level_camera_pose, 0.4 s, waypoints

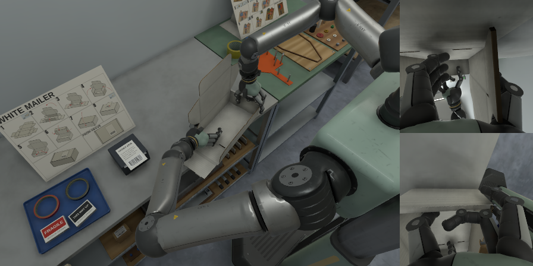R 214 899 754, 18 98 -6, 86 -18 -47, 19, tips 0 -60 145, 23 34 147, 0 -23 93, -23 57 147. L 22 920 636, 45 48 76, -81 -14 57, 70, tips 0 45 145, 23 -40 147, 0 -43 147, -23 -43 146. Base. Camera 961, -1 83 56, 100 2 0
R554725439518598494586482453019t500500500i500500500m500500500r500500500 L506730409545548576419486557070t500500500i500500500m500500500r500500500 B500500500

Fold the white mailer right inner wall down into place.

R556711431506600499586494449021t500498500r500499500 L505734407542551575420483557070t500499500i500485501
